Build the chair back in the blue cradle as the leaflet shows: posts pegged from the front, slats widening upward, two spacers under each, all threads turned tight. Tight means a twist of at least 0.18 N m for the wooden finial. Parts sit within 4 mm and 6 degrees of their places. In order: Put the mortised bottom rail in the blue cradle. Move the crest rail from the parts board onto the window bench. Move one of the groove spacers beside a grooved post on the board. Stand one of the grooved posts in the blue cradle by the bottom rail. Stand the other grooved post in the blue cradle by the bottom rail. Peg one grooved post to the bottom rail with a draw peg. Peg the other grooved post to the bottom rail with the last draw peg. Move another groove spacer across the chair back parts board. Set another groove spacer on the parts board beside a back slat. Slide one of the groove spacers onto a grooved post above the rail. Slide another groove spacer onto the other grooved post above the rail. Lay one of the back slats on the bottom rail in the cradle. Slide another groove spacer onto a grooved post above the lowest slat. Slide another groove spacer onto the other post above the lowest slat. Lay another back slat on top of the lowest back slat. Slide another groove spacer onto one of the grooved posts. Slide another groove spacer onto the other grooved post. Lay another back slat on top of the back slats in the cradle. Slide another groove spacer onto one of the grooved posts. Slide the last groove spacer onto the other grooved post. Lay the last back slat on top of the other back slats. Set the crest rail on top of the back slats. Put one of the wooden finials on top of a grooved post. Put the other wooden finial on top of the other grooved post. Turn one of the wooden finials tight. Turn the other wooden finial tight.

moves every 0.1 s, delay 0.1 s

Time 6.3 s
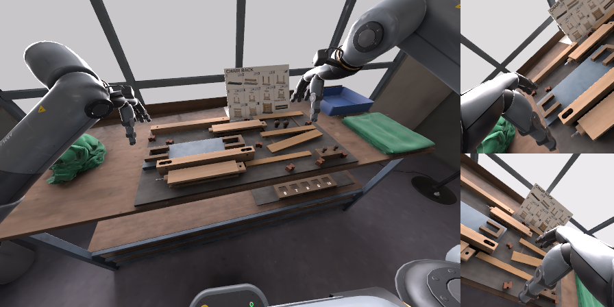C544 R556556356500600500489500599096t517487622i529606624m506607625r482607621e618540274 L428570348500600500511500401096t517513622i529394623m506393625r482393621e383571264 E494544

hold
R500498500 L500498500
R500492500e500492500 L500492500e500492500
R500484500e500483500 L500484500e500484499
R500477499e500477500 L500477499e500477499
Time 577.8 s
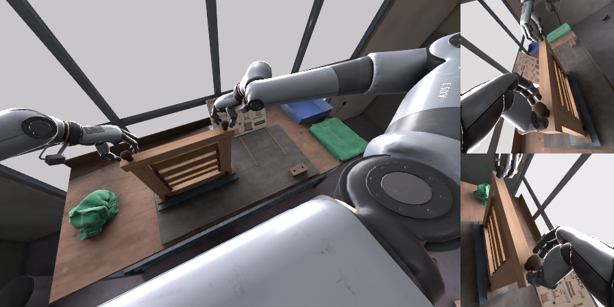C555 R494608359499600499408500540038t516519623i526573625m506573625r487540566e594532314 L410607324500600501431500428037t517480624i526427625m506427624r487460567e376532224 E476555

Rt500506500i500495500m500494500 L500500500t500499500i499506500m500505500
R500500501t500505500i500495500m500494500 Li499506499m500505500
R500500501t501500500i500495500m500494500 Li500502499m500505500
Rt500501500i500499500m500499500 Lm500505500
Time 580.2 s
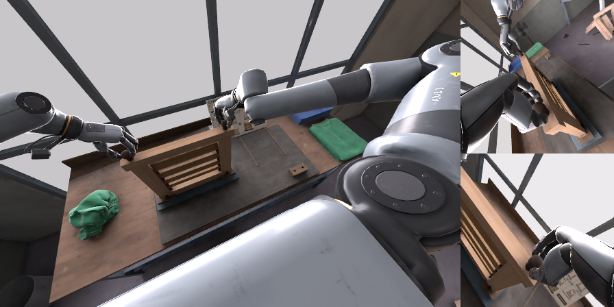C555 R494608360499600499429500571022t514526623i525565624m506565625r486543556e595535315 L410607324500600502409500459022t519474624i525436625m506436624r486457556e376536232 E476555

Rt506526492i499488496m500487495 Lt500475492i499513496m500511496
Rt502509498i500496499m500495498 Lt500491498i500505499m500504499
Rt500499500i500501500m500501500 Lt500501500i500499500m500499500
Rt500499500 Lt500501500i500499500m500499500
Rt500499500i500502500m500502500 L501500500t500501500i500498500m500498500
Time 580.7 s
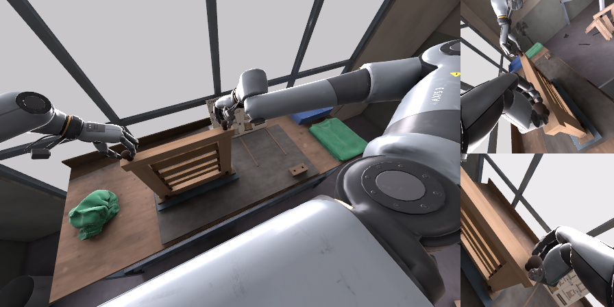C555 R494608360499600499429500571026t514524624i525566624m506565625r486543556e595535315 L411607324500600502409501459026t519477624i525435625m506435624r486457556e376536232 E476555

Rt500499500i500502500m500503500 Lt500501500i500497500m500498500
Rt500496500i501506500m500506500r500499502 Lt500504500i501493500m500494500r500501502
Rt502494500i501508500m500507500r500498505 Lt499505500i501493500m500493500r500502505
Rt503496500i500505500r500497506 Lt498504500r500503506
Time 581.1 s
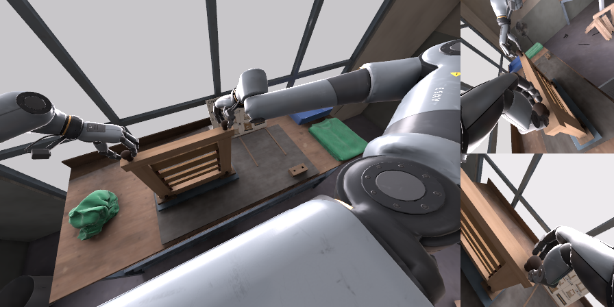C555 R494607360499600499429499571033t514521624i526570624m506570625r486542557e595535315 L411607324500600502409500459033t519480624i526430625m506430624r486457557e376536232 E476555

Rt502499500r500498507 Lt498501500r500502507
R500500500500498499500t501501500r500499505 L500500500500498500500t499499500r500501505
R500500499500490499500r500500504e499494499 L499500500500489500500r500500504e499494493
R500500499500480500500 L499500499500480500500
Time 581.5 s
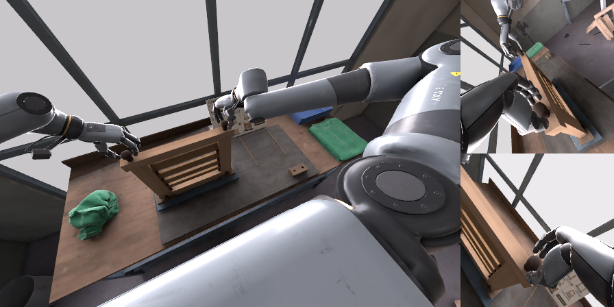C555 R493608360499600499427500569039t516519624i526574624m506574625r487540565e594535315 L411607324500600501410500456039t517482624i526426625m506426624r487460565e376536231 E476555

R501500499500475500500 L500499499500475500500
R501500499500476500500 L501499499500476500500
R500499500500485500500 L501499500500485500500
hold
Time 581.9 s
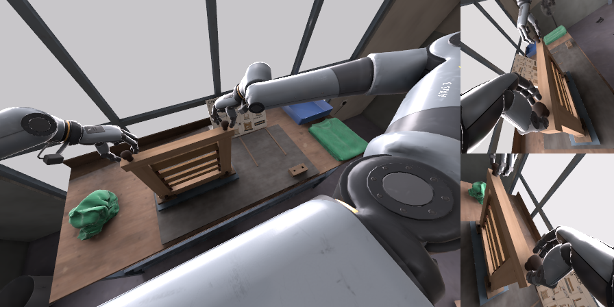C555 R494608360499600499409500541038t516519624i526574624m506574625r487540566e594532315 L411607324499600501429500429038t517481624i526426625m506426624r487460566e375533226 E476555

hold
R500501500500500500500
hold
Rt500503500i500498500m500497500 Lt500496500i500504500m500503500
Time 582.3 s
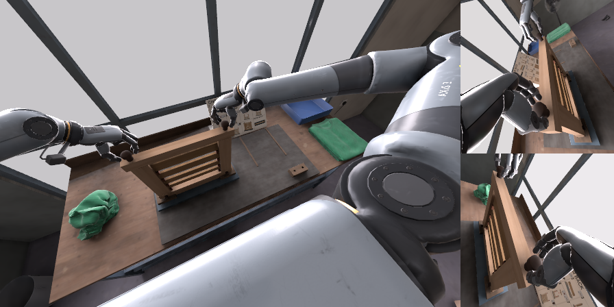C555 R494608359499600499408500539038t516519624i526574624m506574625r487540566e594532314 L411607324499600501431500428038t517481624i526426625m506426624r487460566e376532224 E476555

Rt500506500i500496500m500494500 L500499499t500494500i499506500m500505500
Ri500496500 Li499506500
Rt500505500i500496500m500494500 Lt499495500i499506500m500505500
Rt501500500i500496500m500494500 Lt500500499i499506500m500505500
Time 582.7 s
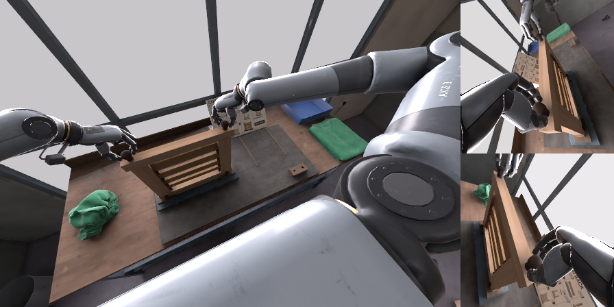C555 R494608359499600499408500539029t516523624i526570624m506568625r487540566e594532315 L410607324499600501431500428029t517477624i525432625m506431624r487460566e375532225 E476555

Ri500496500m500494500 Li499506500m500505500
Ri500496500m500500499 Lt500493498i500504499m500502499
Ri500495500m500501499 L499500500t501478495i499509497m500506497r500500498
Rt501513497i500495499m500493497r500500499 Lt503467489i499514494m500511494r500500497
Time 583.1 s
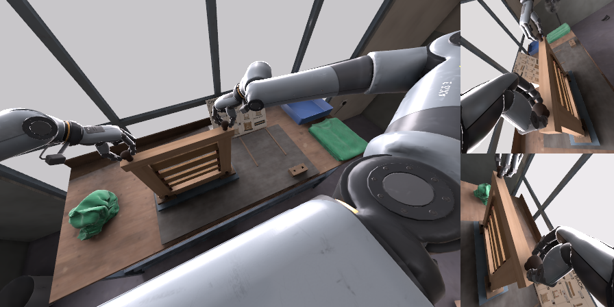C555 R494608359499600499408500539027t517522624i525567625m506565625r487540566e594532315 L411607324499600501431500428026t517477623i525436625m506434625r487460566e375532224 E476555

Rt502525493i499490497m500487496r500500497 Lt504465487i499517494m500514494
Rt502526492i499490496m500487495 Li499518493m500515494r500500497
Ri499489497r500500497 Lt503467488r500500497
Ri499489497r500500497
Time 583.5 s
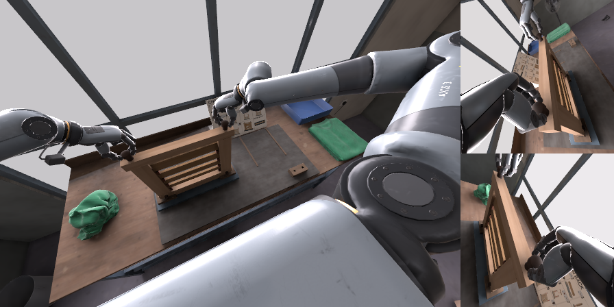C555 R494608360499600499408500539023t516525623i525566624m506564624r487540564e594532315 L410607324499600501431500428023t517474623i525435625m506434624r487460563e375532224 E476555

Rt503524493m500488496r500500497 Lr500500497
Rr500500497
hold
R500500499500502500500m500487495r500501497 L500500500500502500500r500499498
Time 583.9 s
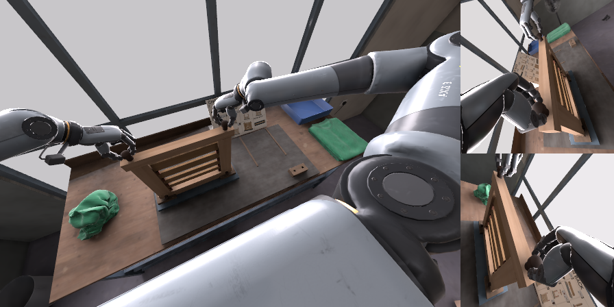C555 R494608360499600499408500539023t516525623i525566625m506564625r487540560e594532315 L410607324499600501431500428023t517474623i525435625m506434624r487460559e375532224 E476555

R500500499500511500500 L500500500500511500500
R500500500500520500500t503526492i499488496 L500500500500520500500e501504513
R499500500500525500500t504529491i499486496m500485494r500501499 L501500500500525500500r500499499
R499499500500524500500t506531489i499485495m500484493r500501499 L501500500500525499500
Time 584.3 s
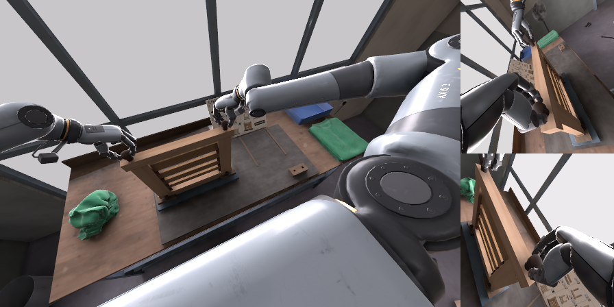C555 R494608360499600499418500557022t514525623i525566624m506563625r487541558e594533314 L410607324499600501418500442023t518474623i525435625m506435624r487459558e375533227 E476555

R499499500500516500500t508533488i499484494m500484492r500501499 L501500500500517499500
Rm500483492r500501499
Rt510533488 L501500500
hold
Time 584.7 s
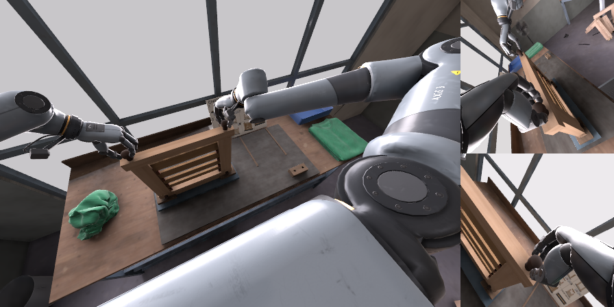C555 R494608360499600499429500571022t512526623i525565624m506563625r486543557e595534315 L410607323500600501409500459022t519474623i525436624m506435624r487458557e376535231 E476555

Lt500467487i499516494r500499499
Rt512533488i499485495
Rt509525492i499489496m500487494 Lt499475491i499512496m500511495
Rt503509498i500496499m500495498 Lt499491498i500504499m500504499r500501500
